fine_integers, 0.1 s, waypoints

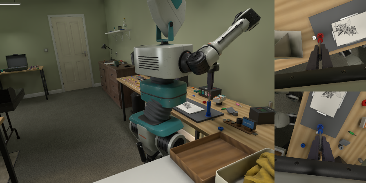R 390 -114 211, 0 0 -100, 100 0 0, 9. L 484 256 210, 0 0 -100, -42 -91 0, 9. Base. Camera -702 -735 576, 57 77 -29, 79 -61 -7
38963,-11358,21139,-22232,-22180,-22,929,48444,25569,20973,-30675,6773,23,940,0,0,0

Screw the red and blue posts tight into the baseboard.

38955,-11328,21139,-22252,-22173,-20,2017,48463,25564,21053,-30712,6570,20,1621,1,-5,-4
